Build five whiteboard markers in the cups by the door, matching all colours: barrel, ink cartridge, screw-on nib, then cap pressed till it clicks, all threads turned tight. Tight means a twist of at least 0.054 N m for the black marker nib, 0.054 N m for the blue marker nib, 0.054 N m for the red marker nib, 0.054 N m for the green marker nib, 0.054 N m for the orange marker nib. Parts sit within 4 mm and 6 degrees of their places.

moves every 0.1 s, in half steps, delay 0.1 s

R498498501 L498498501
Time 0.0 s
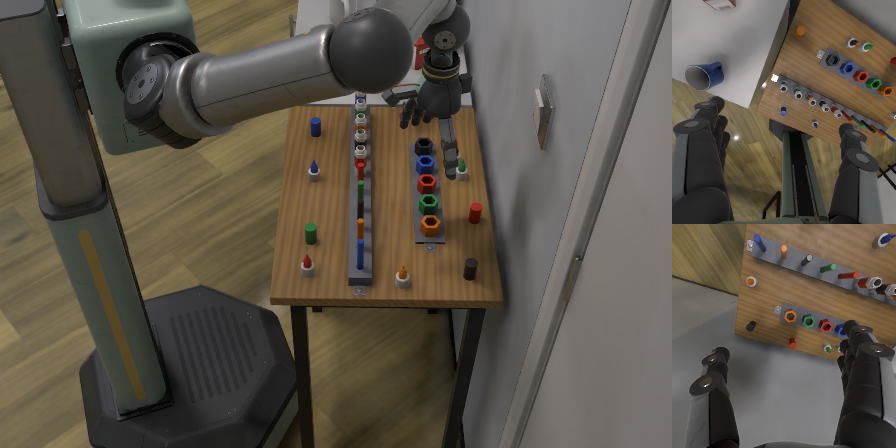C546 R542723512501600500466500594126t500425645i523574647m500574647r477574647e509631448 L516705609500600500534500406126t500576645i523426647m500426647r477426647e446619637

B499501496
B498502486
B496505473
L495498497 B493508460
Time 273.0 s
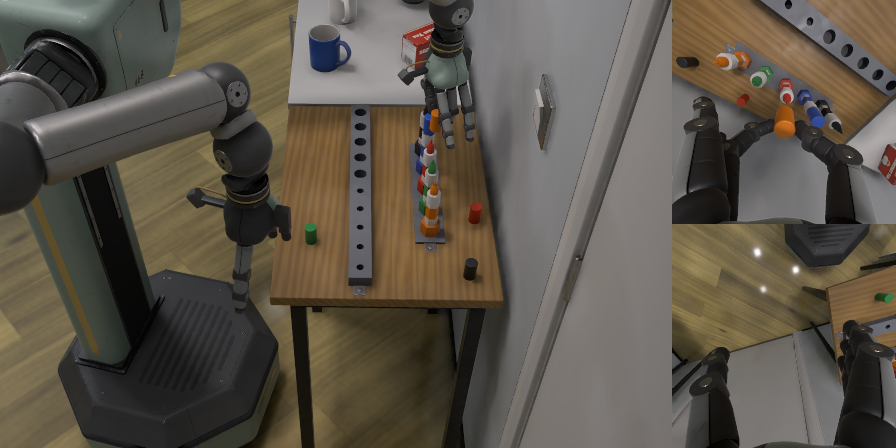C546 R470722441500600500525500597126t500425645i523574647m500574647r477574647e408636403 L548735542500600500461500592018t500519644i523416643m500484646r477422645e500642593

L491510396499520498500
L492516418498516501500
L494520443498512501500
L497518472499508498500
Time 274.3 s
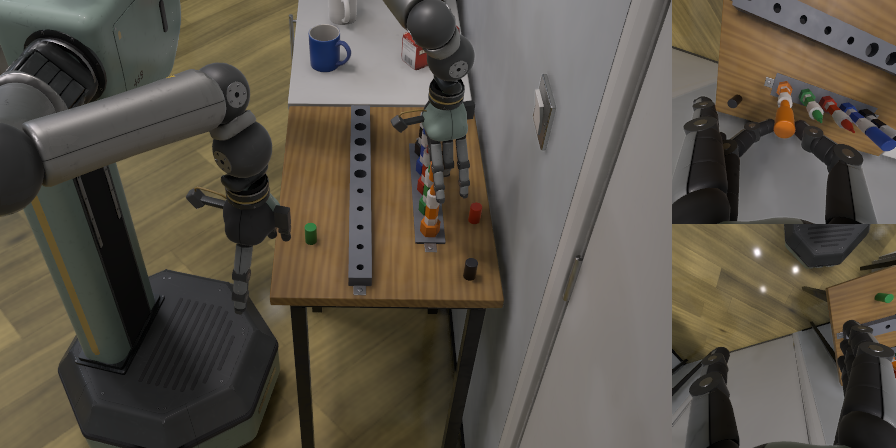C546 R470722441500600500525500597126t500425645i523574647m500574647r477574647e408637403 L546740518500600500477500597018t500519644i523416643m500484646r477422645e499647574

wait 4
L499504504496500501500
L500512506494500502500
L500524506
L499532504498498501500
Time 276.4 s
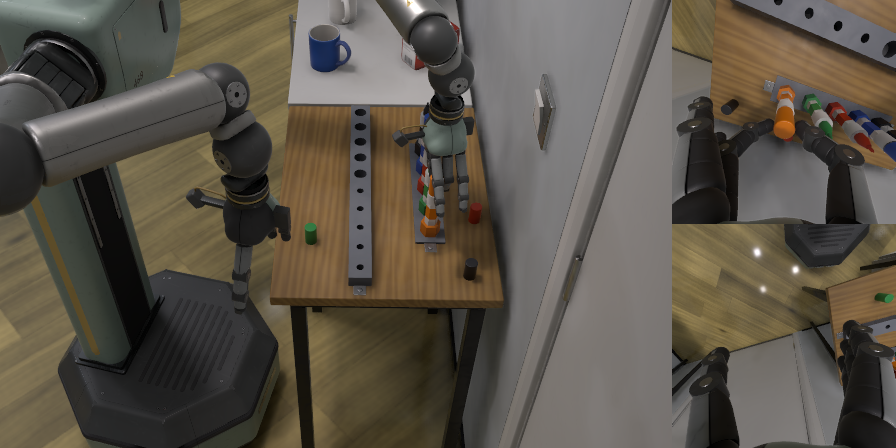C546 R470722441500600500525500597126t500425645i523574647m500574647r477574647e408637403 L546750518499600497476503597022t500521644i523415643m500482646r477422645e501653576

Lt500506500i500496498m500494500r500494497
L497492503t500510500i500490493m500490500r500486492
L499478503t500511500m500489500r500483490
L496460501i500488491r500484489
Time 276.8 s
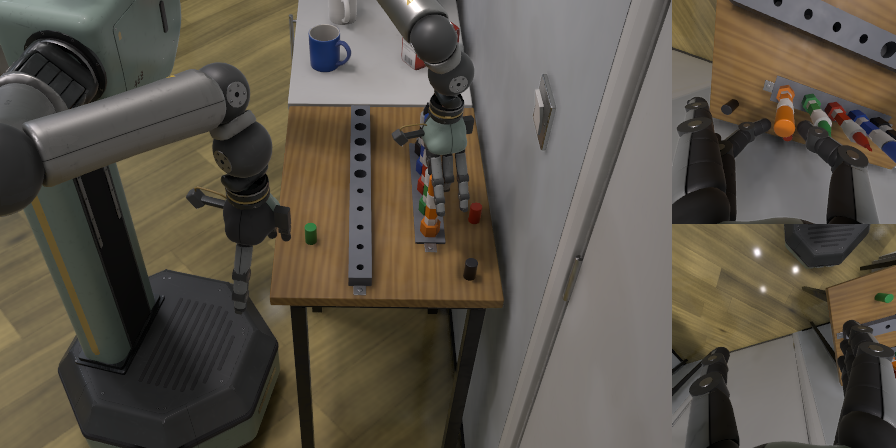C546 R470722441500600500525500597126t500425645i523574647m500574647r477574647e408637403 L546748518499600497476503597037t500528644i523410639m500474646r477410639e501652576

L479444500r500489492
L458440501
L432460497502502499500
L408486496i500496496r500496496e497478524
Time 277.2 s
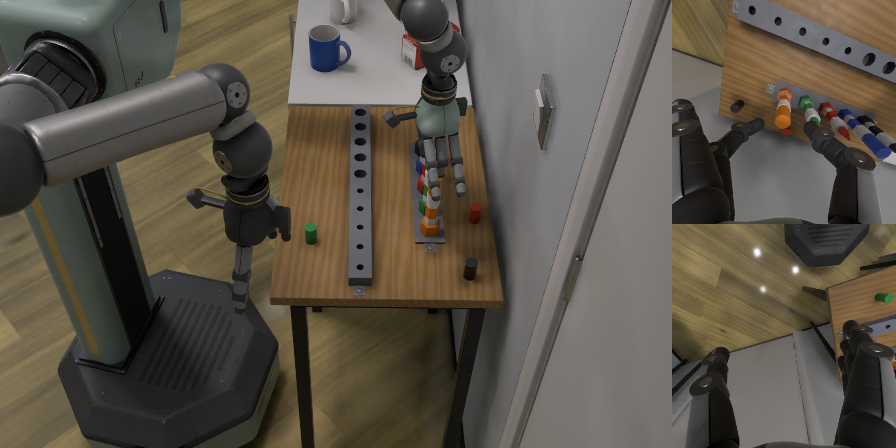C546 R470722441500600500525500597126t500425645i523574647m500574647r477574647e408637403 L538737518499600497477503597045t500533644i523401632m500469646r477400632e500644581

L397502494
L397508494i500497497
L399514493502500499500i500496496r500496496
L401522492i500496496r500496496
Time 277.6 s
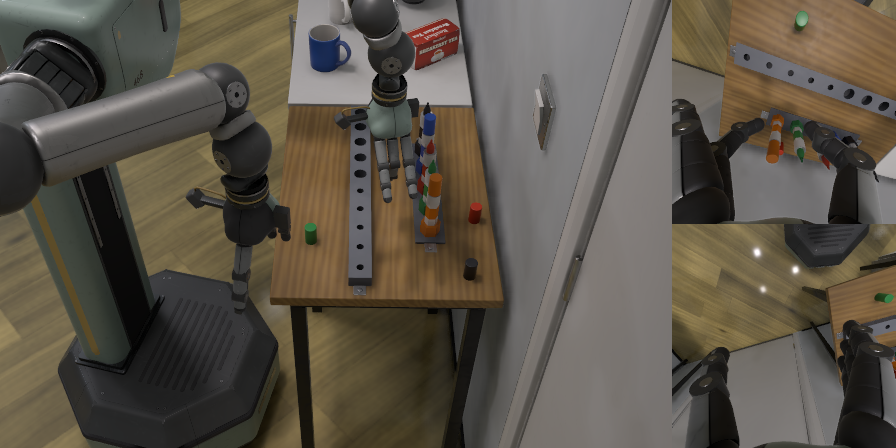C546 R470722441500600500525500597126t500425645i523574647m500574647r477574647e408636403 L516739516500600498477502597046t500533644i523401632m500469646r477401633e500643586

L403532494501502502500e503512491
L410542496501502502500
L418554495
L425568495500502500500
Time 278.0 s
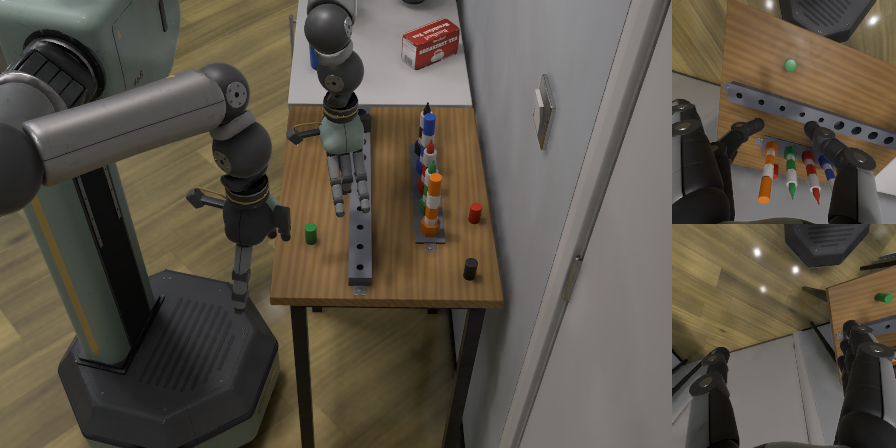C546 R470722441501600500525500597126t500425645i523574647m500574647r477574647e408636403 L496748514500600499478501598046t500533644i523401632m500469646r477401633e501648583

L442578498
L457584497r500496496e506552467
L475576500502500499500
L488558502
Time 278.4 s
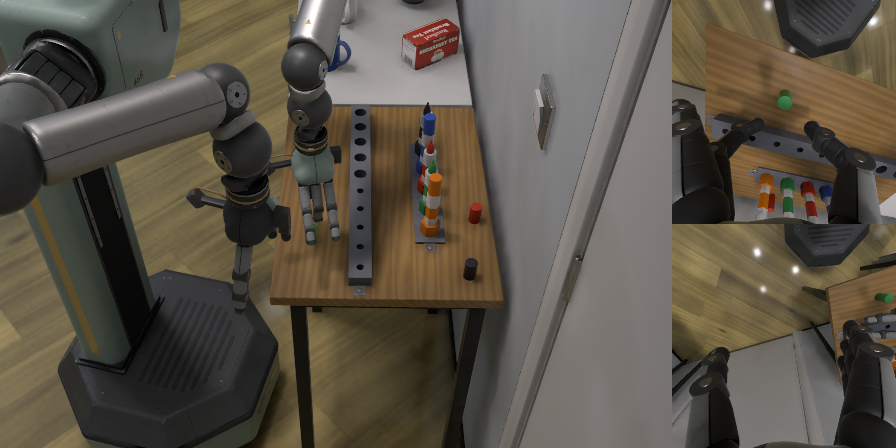C546 R470722441500600500525500597126t500425645i523574647m500574647r477574647e409636403 L487766513500600500479500598046t500533644i523401632m500469646r477401633e502658576

L494536502
L497518503r500496496
L499506503
hold
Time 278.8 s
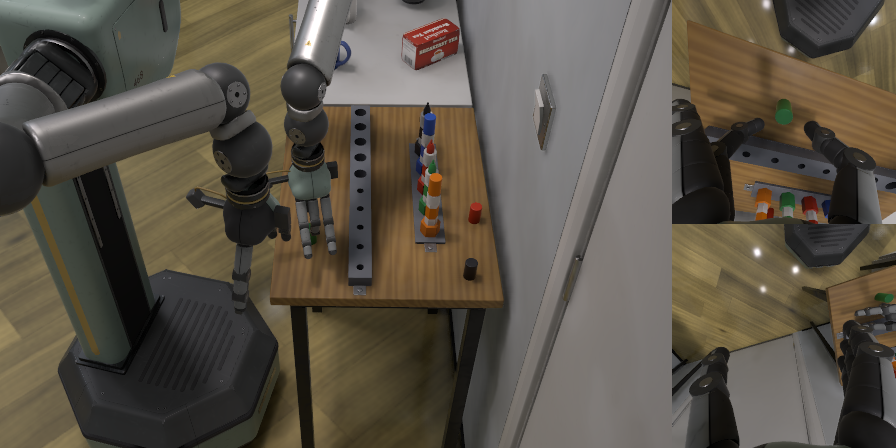C546 R470722441500600500525500597126t500425645i523574647m500574647r477574647e409636403 L486771513500600500479500598046t500533644i523401632m500469646r477402633e503662575

hold
Lr500496496
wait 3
L498510501t500497501i500496497m500503501
L496520501t500494501m500506501
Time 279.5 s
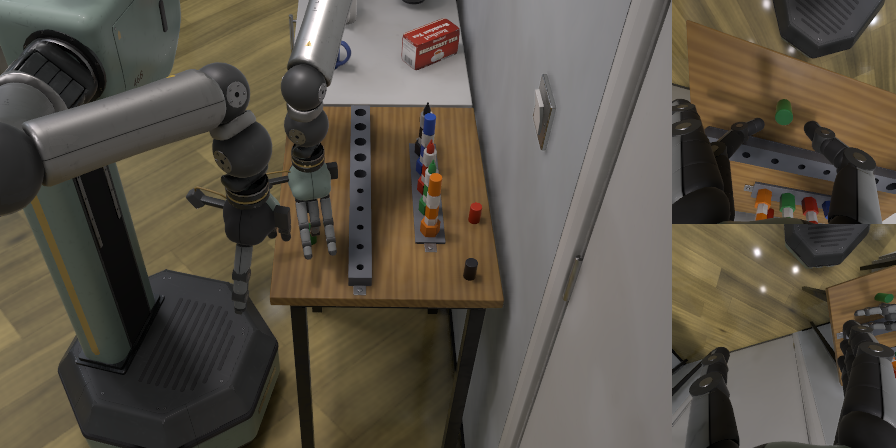C546 R470722441501600500525500597126t500425645i523574647m500574647r477574647e409636403 L486772513500600500479500598045t500533645i523401632m500470646r477402633e503663574

L496526501t500490500m500509500
L498524501t500488500m500511500
L499518503
L499512503t500496499i500501501m500507498r500496497
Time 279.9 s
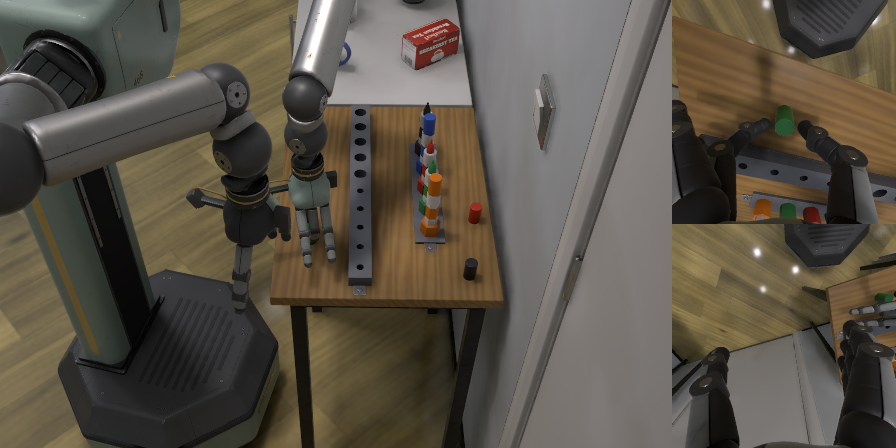C546 R470722441500600500525500597126t500425645i523574647m500574647r477574647e409636403 L486778513500600500479500598024t500522645i523398629m500480647r477402633e503667573

Lt500499500i500500499m500501500r500495496
Lt500499500m500502500
Lt500493498i500502501m500509498r500499499
Lt500487496i500504503m500518493r500503503
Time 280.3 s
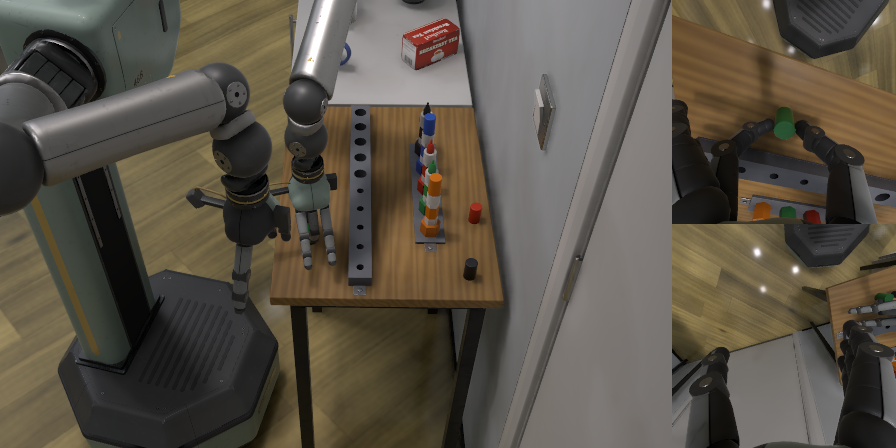C546 R470722441501600500525500597126t500425645i523574647m500574647r477574647e409636403 L486778513500600500479500598021t500521645i523399629m500482646r477399630e503667573

Lt500485494i500505504m500522490r500507506
Li500506505r500508506
L499496503t500486495i500506505m500521491r500508506
L499478503500498500500i500507505r500506504
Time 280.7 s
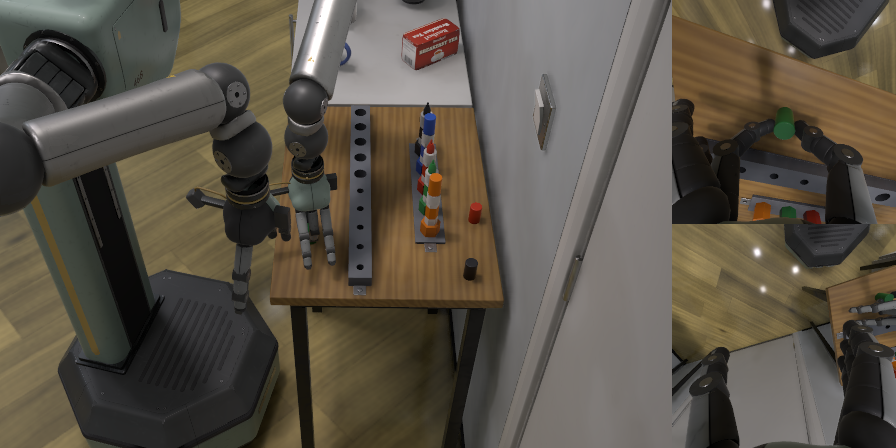C546 R470722441500600500525500597126t500425645i523574647m500574647r477574647e409636403 L486778513500600500479500598017t500519644i523404634m500484646r477407637e503667573

L501456502500494500500i500507504r500507504
L508432506500490500500i500507504r500506504e500456519
L518414509500486500500i500507504r500506504e498444526
L534406514500482500500r500506503e495438535
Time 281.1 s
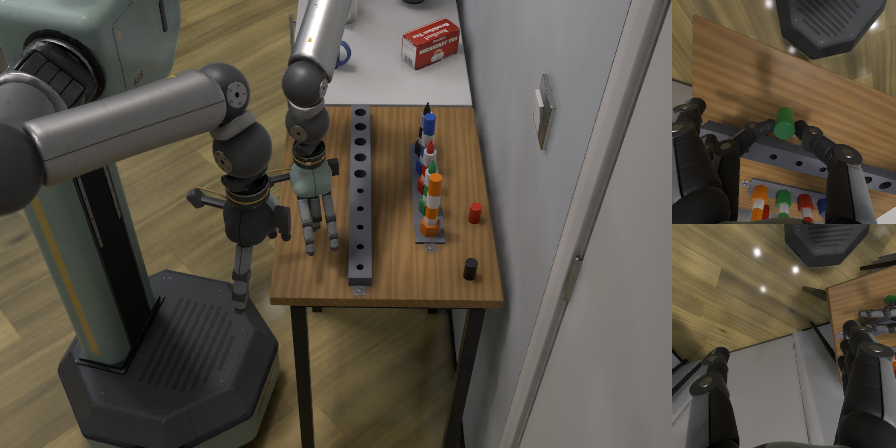C546 R470722441501600500525500597126t500425645i523574647m500574647r477574647e409636403 L488764514500600500472500596017t500519644i523412639m500484646r477413641e503658577

L551408521500478500500i500504503r500503501
L569418526500478500500i500504503
L581432530500478500500i500504503r500503501
L591450534500480500500i500506503r500505502
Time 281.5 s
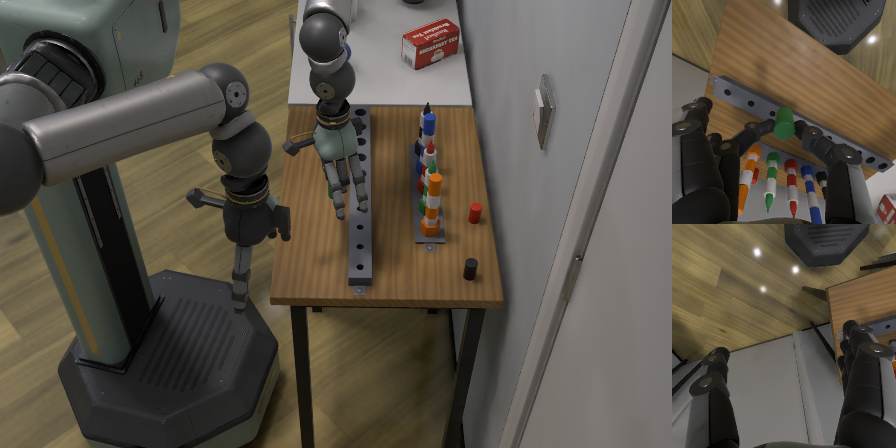C546 R470722441501600500525500597126t500425645i523574647m500574647r477574647e408637403 L502747519500600500456500590017t500519644i523417643m500484646r477417643e502648588

L598462536500480500500e492470521
L598474537500478500500e490466508
L600480535502478499500e494484502
L602488536499480498500e501504497
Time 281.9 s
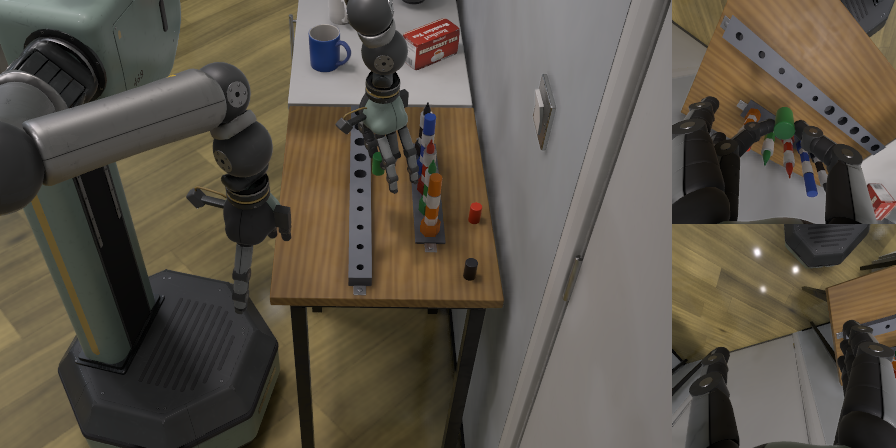C546 R470722441501600500525500597126t500425645i523574647m500574647r477574647e408637403 L524741526500600500443500582017t500519644i523421645m500484646r477422645e500643591

L600492537499480498500e504510492
L584496534500484500500e503512484
L561498524500488500500
L538500515499492498500
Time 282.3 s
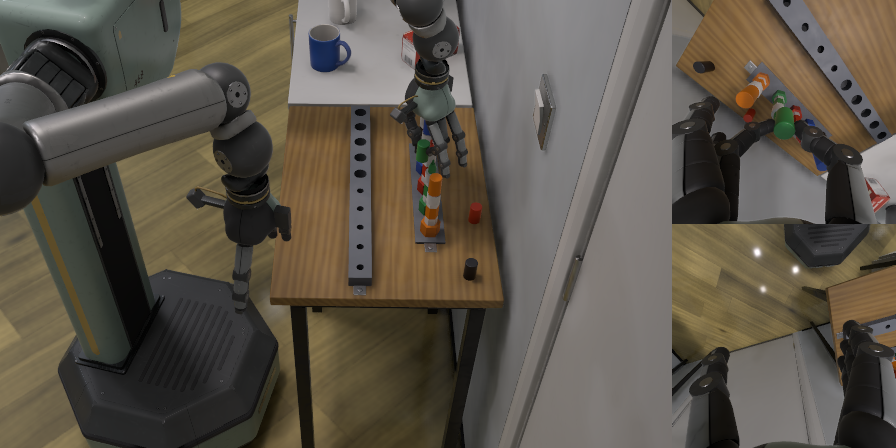C546 R470722441500600500525500597126t500425645i523574647m500574647r477574647e408637403 L543740532499600500433500574017t500519644i523421645m500484646r477422645e501645590

L518498509
L506498504
hold
hold
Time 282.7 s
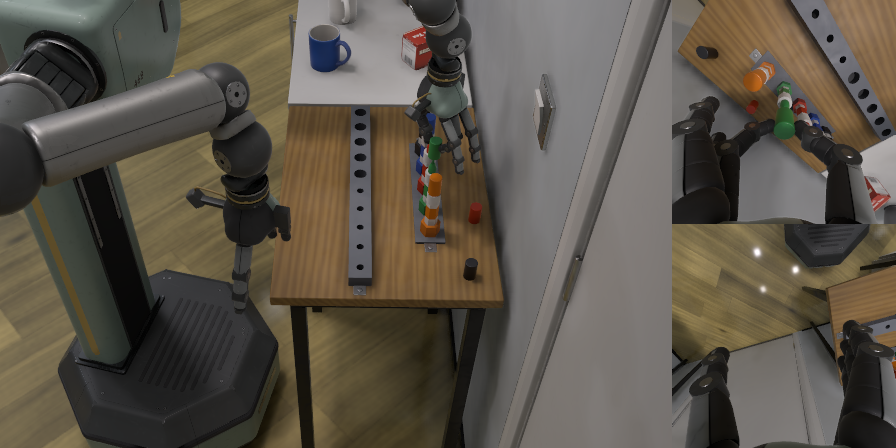C546 R470722441501600500525500597126t500425645i523574647m500574647r477574647e408637403 L546740533500600500432500573017t500519644i523421645m500484646r477422645e501645589

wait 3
L497498503500498500500
hold
hold
L499506503497500499500
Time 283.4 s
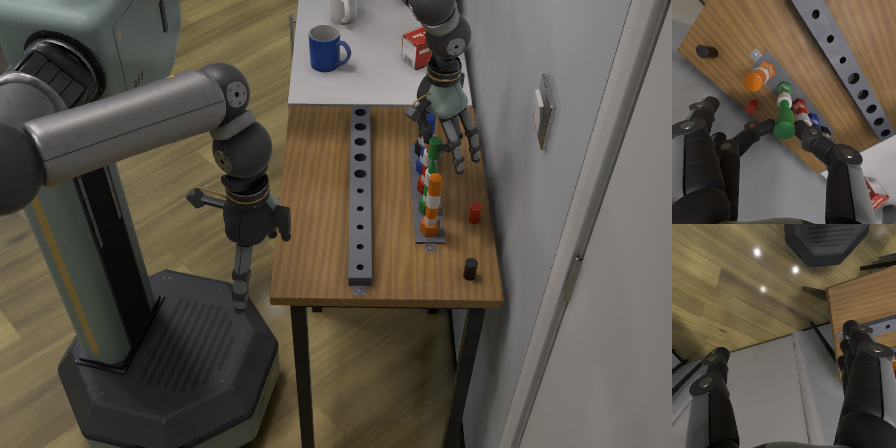C546 R470722441500600500525500597126t500425645i523574647m500574647r477574647e408637403 L546740533500600500431500573017t500519644i523421645m500484646r477422645e501645589

L497514503
L497526505497500499500
L497532503
L497532503
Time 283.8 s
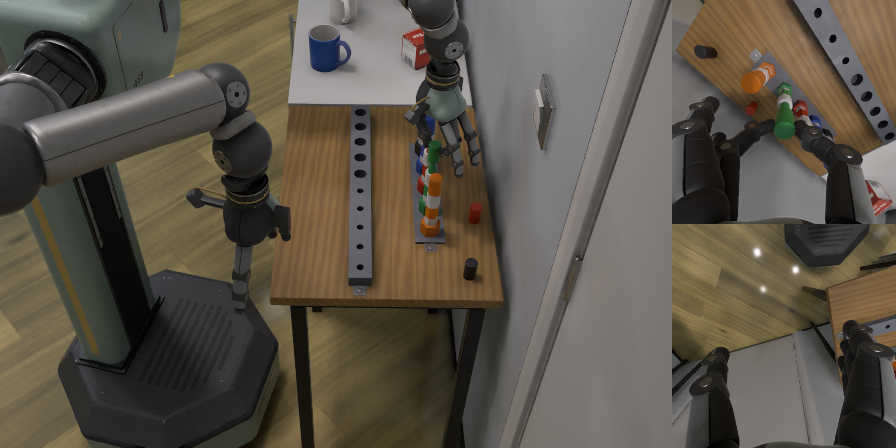C546 R470722441501600500525500597126t500425645i523574647m500574647r477574647e408637403 L546744533501600498431502572017t500519644i523421645m500484646r477422645e502648591

L499528503498500501500
L499522503
L499516503
hold
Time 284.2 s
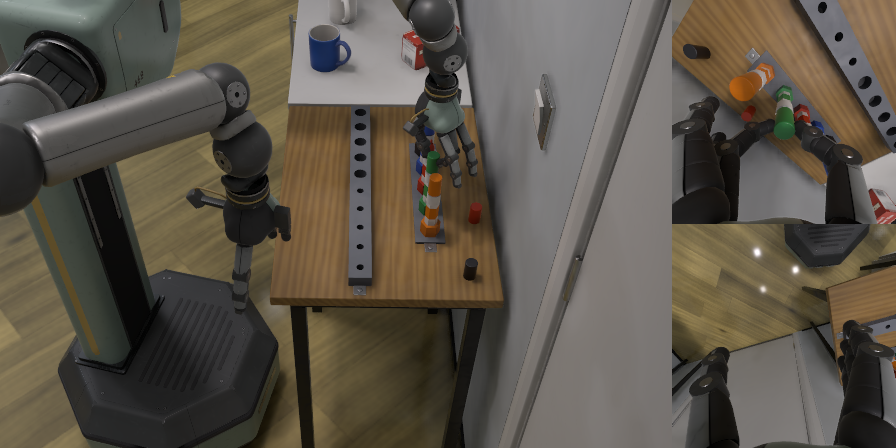C546 R470722441500600500525500597126t500425645i523574647m500574647r477574647e408637403 L546750533500600498431502572017t500519644i523421645m500484646r477422645e503652591

hold
hold
Lt500489496m500516494
L497502503t500496499m500506498
Lt500501500m500500501
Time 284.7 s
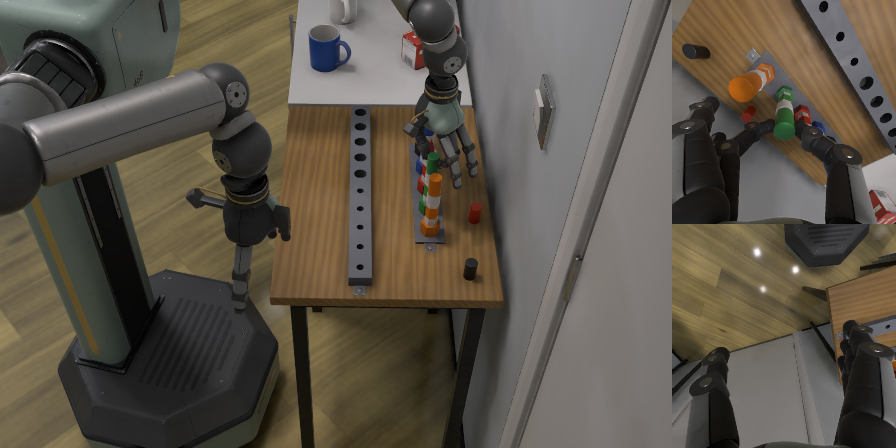C546 R470722441501600500525500597126t500425645i523574647m500574647r477574647e408637403 L546750533500600498431502572018t500519644i523421645m500483646r477422645e503652591

L499500503m500499500
Lt500501500
L499498503t500501500m500500499
Lt500503500m500498500
L496492501t500508500i500492496m500492500r500492496
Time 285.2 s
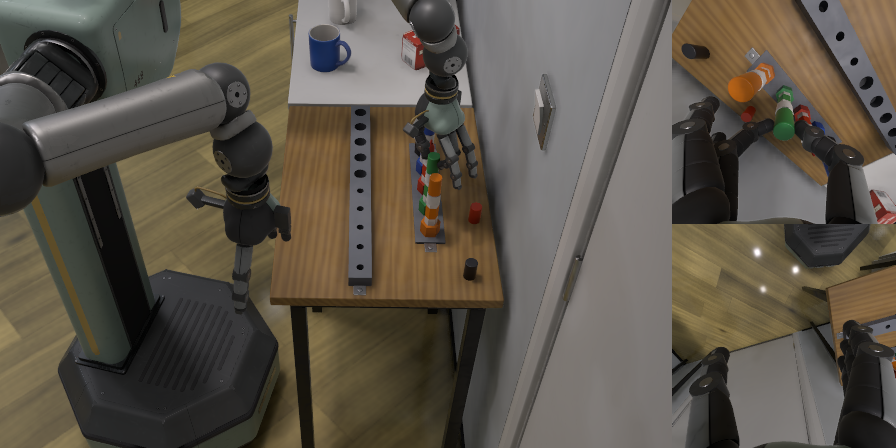C546 R470722441500600500525500597126t500425645i523574647m500574647r477574647e408637403 L546750533500600498431502572022t500521644i523421645m500481646r477422645e503652591

L496478501t500512500i500484491m500488500r500486493
L497462503i500483490r500486492
L486450502502500499500i500485490r500487491e490466501
L473448502t500503500i500490492r500488491
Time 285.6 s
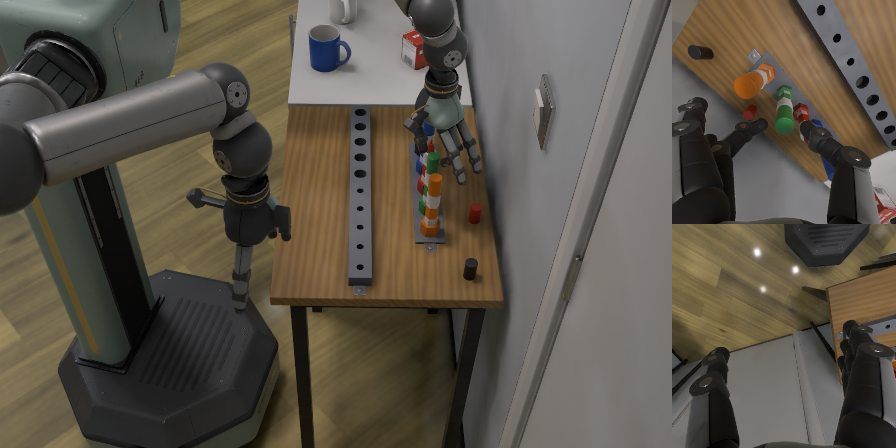C546 R470722441500600500525500597126t500425645i523574647m500574647r477574647e408637403 L546745533501600498431502572042t500531645i523407637m500471646r477409638e501647592

L465470503503500501500i500493494
L463500504503500501500r500494495
L475514502r500497497
L490512501
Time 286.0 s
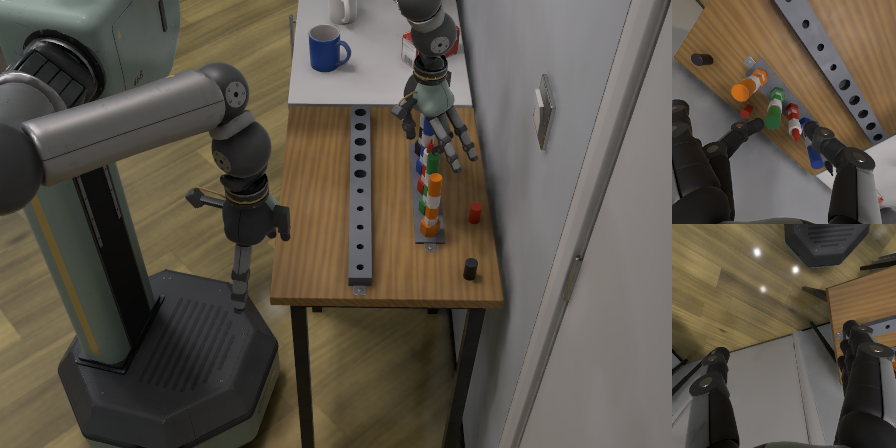C546 R470722441501600500525500597126t500425645i523574647m500574647r477574647e408637403 L539740533501600500431501573045t500532645i523399630m500469646r477399631e501645594

L499506503i500499499
hold
hold
hold
hold
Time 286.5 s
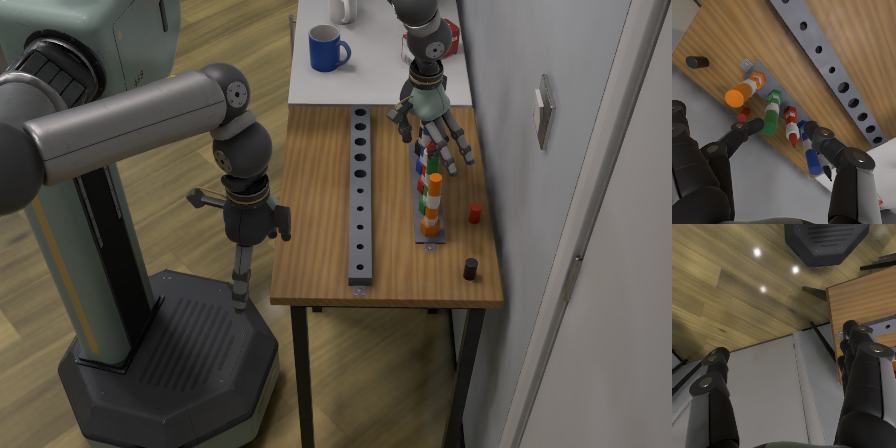C546 R470722441501600500525500597126t500425645i523574647m500574647r477574647e408637403 L538742534500600499431501573045t500532645i523398629m500469646r477398629e501645594

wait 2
R499496503 L498500501
R499488503e504490501 Le501496491
R499478503e504480501 L499500503e503490491
R499470503e504470501 Le506490492
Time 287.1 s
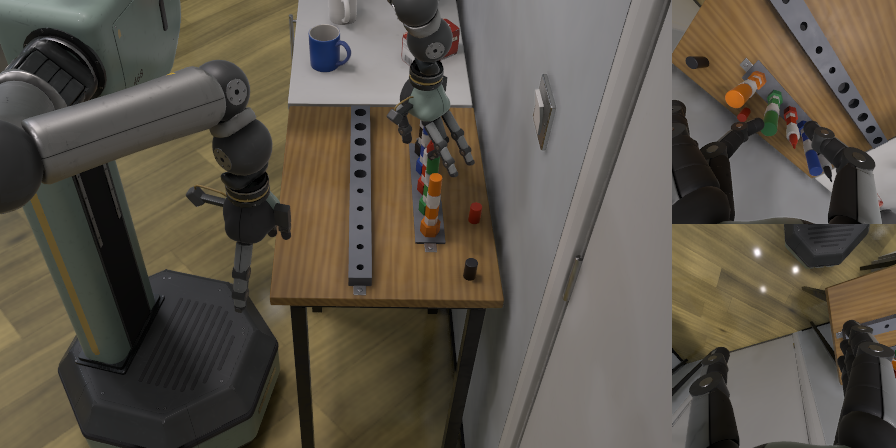C546 R470720441501600500525500597126t500425645i523574647m500574647r477574647e408634403 L539742533500600500431500573045t500532645i523398629m500469646r477398629e501644594

R497468503e504468501 Le508490491
R497468503e504468501 L497500503500500500500e507488489
R499470503e504470501 L497500503e506490492
R499476503e505476503 Le504494492
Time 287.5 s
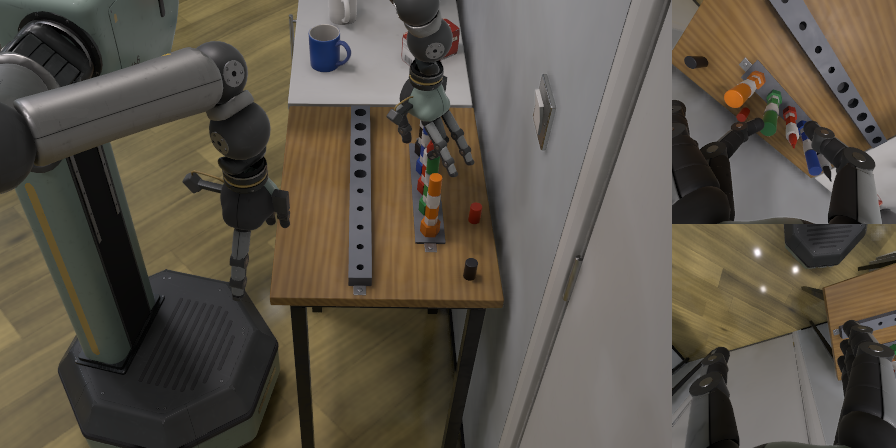C546 R470713441501600500525500597126t500425645i523574647m500574647r477574647e408628403 L538742534500600500431500573045t500532645i523398629m500469646r477398629e502641593

R499484503e504486501 L498496501
hold
L499498503
hold
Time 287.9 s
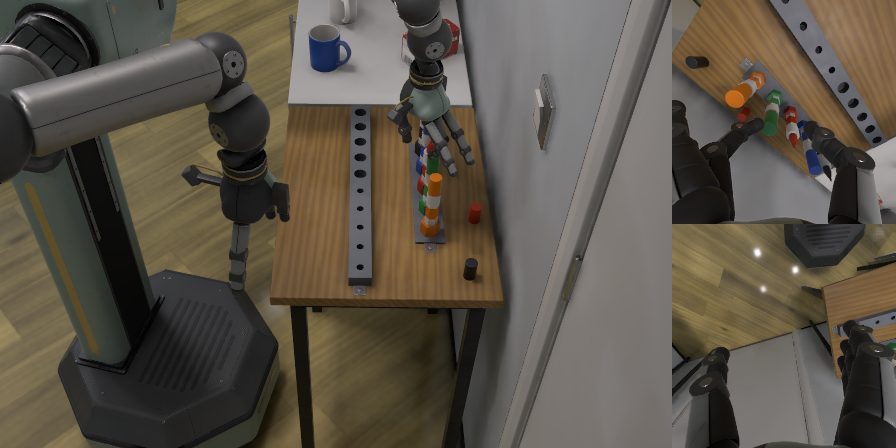C546 R470712441500600500525500597126t500425645i523574647m500574647r477574647e408626403 L538742533500600500431500573045t500532645i523398629m500469646r477398629e503640593

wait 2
L497498503
L497498505 B500499500
L499498509 B501497499
L498498513 B501496498
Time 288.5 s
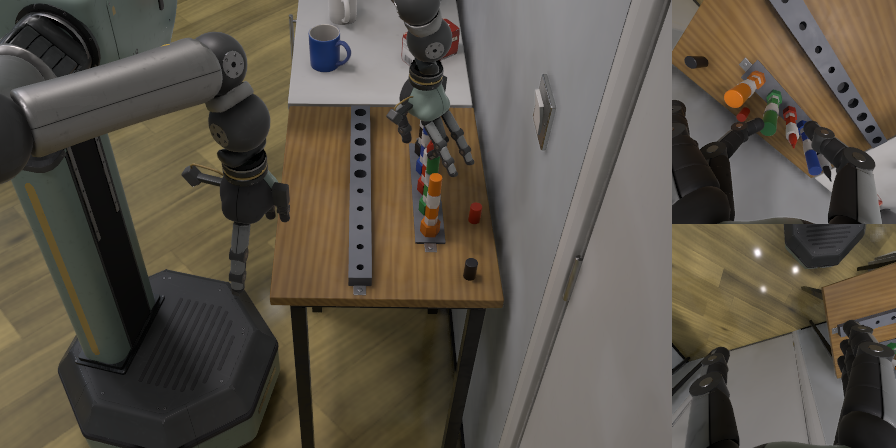C546 R470711441500600500525500597126t500425645i523574647m500574647r477574647e408626402 L538742534500600500431500573045t500532645i523398629m500469646r477398629e503640593

L499498515 B501495498
L498498520 B501494498
R496498501 L497498524 B502492498
L499498528500498500500 B503491497
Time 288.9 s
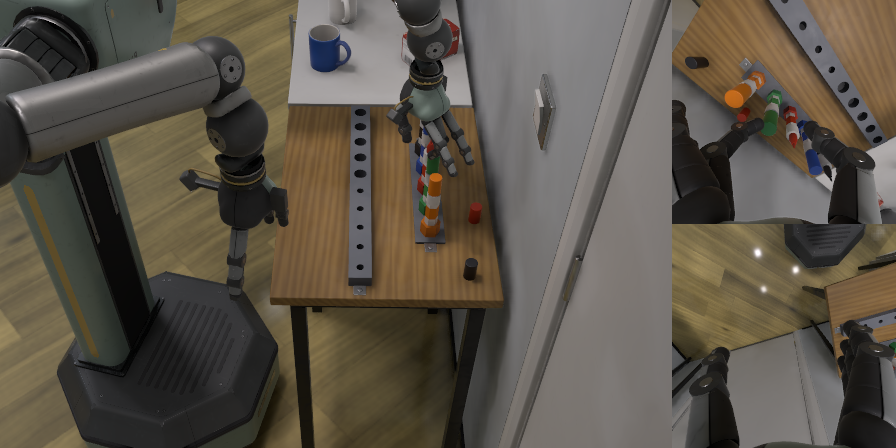C546 R469711438500600500526500597126t500425645i523574647m500574647r477574647e407626399 L538742534500600500432500573045t500532645i523398629m500469646r477398629e503640593

L499498530 B503490496
L500500532500498500500 B503489496
L498498534 B503488496
L498498539500498500500 B503487496
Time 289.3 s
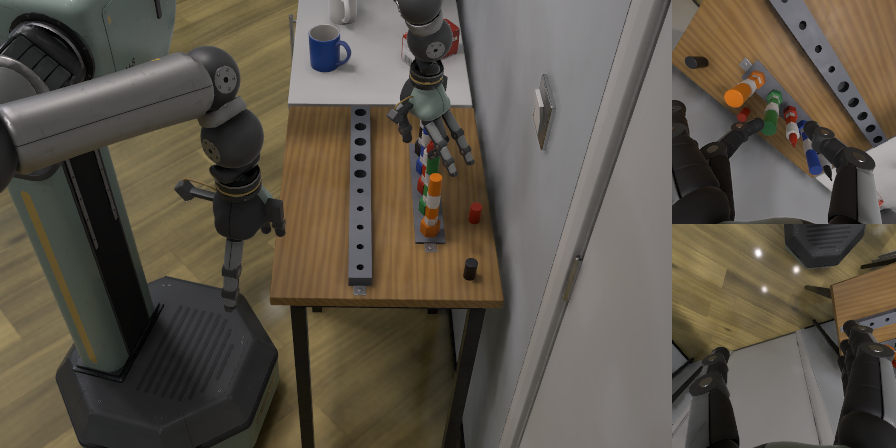C546 R468712432500600500527500596126t500425645i523574647m500574647r477574647e406626394 L539742534500600500431500573045t500532645i523398629m500469646r477398629e503640593

L498498539 B503486495
L498498540500498500500 B503485495
L499498542 B503485495
L498498545500498500500 B504485495
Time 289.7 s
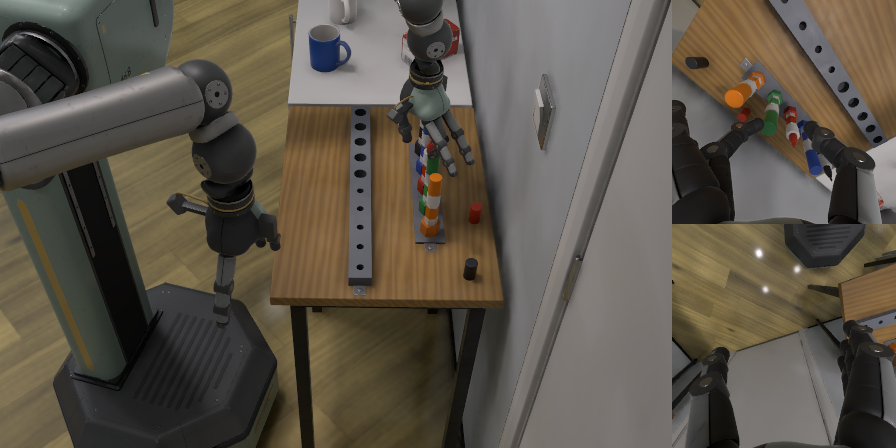C546 R466711425500600500528500596126t500425645i523574647m500574647r477574647e403626387 L538742534500600500432500573045t500532645i523398629m500469646r477398629e502640592

L498498545500496500500e493496530 B504484495
L499500549e492494528 B504483494
L498498547 B504484494
L497496543500498500500 B504484495
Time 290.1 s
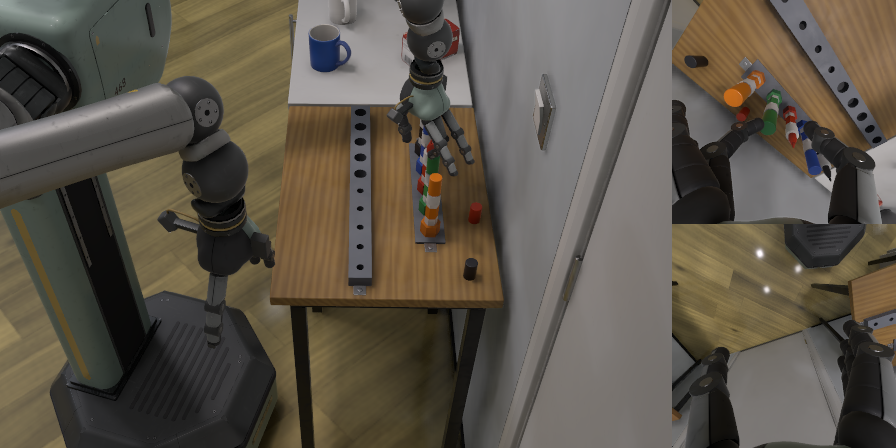C546 R464711418500600499530500596126t500425645i523574647m500574647r477574647e401626382 L539742534500600500431500573045t500532645i523398629m500469646r477398629e502639591

L498498547 B504484495
L498500547500498500500 B504484495
L499500542 B503485494
L499500542500498500500 B503485495
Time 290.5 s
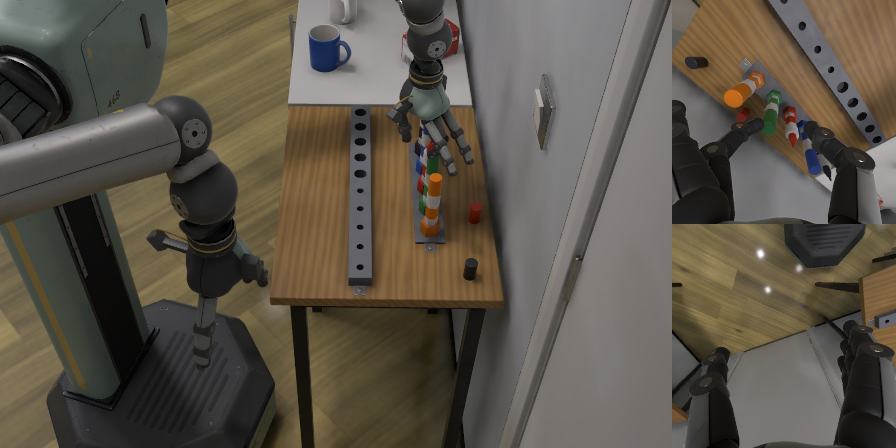C546 R462711408500600500531500595126t500425645i523574647m500574647r477574647e398626373 L538742534500600500432500573045t500532645i523398629m500469646r477398629e500639590

L498498540500498500500 B504485495
L498498540500498500500 B504486495
L499498536502498499500 B503487495
L499498536502498499500 B503488496
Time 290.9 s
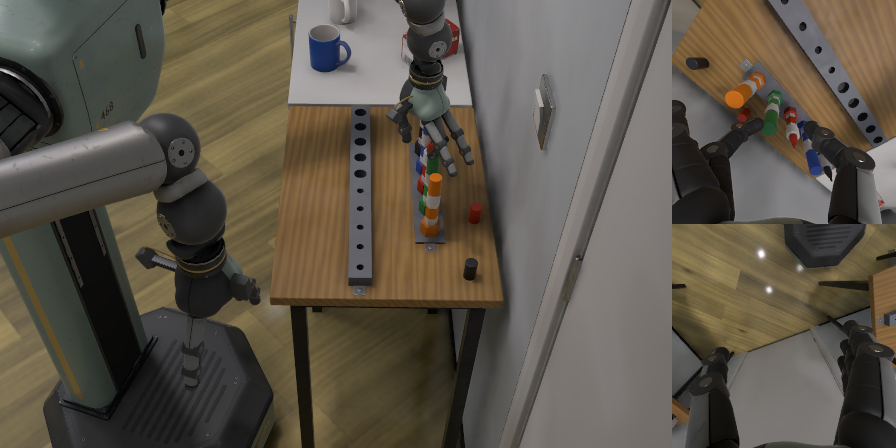C546 R460711400500600500533500594126t500425645i523574647m500574647r477574647e395626366 L538742533500600500432500573045t500532645i523398629m500469646r477398629e498640589

L498498532500498500500e492498515 B503489497
L497500530e492494513 B502490497
L498498526500498500500e494500513 B502490497
L497498522e495504512 B502492497
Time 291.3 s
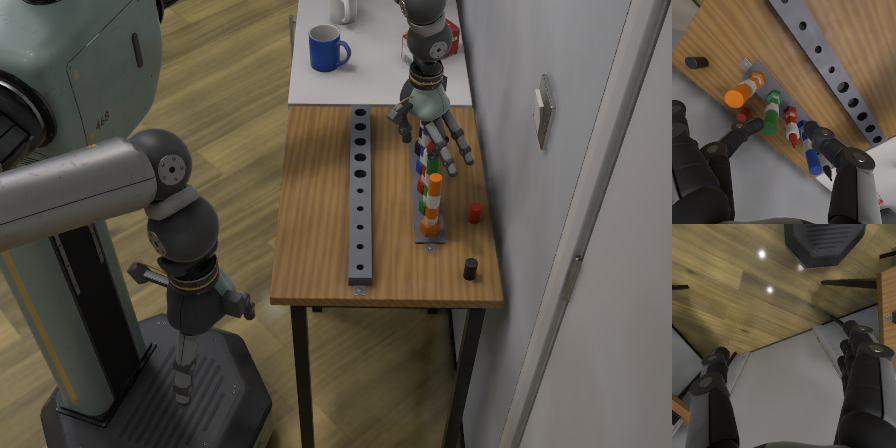C546 R458711395500600500534500594126t500425645i523574647m500574647r477574647e393626361 L538742534500600500432500573045t500532645i523398629m500469646r477398629e496639587

L500498519e497502509 B502493497
L501500516 B501494498
L500500513 B501496499
L497498509 B501498499
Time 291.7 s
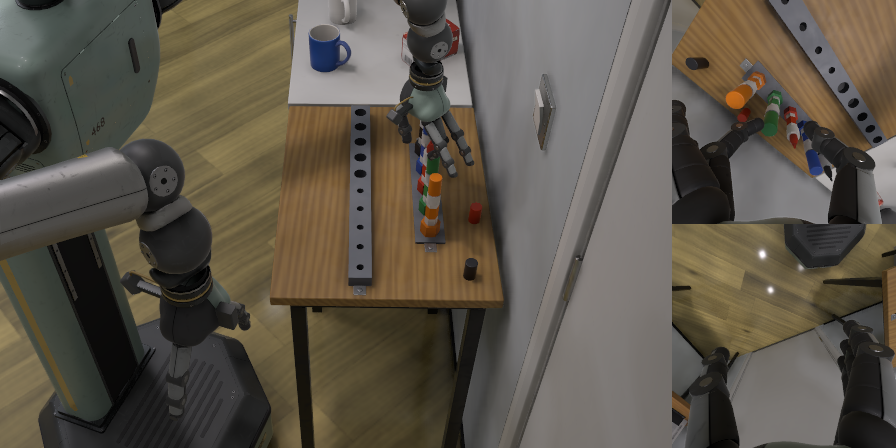C546 R457711391500600500534500594126t500425645i523574647m500574647r477574647e392626359 L538742533500600500432500573045t500532645i523398629m500469646r477398629e496640586

hold
hold
hold
L498478501502504499500
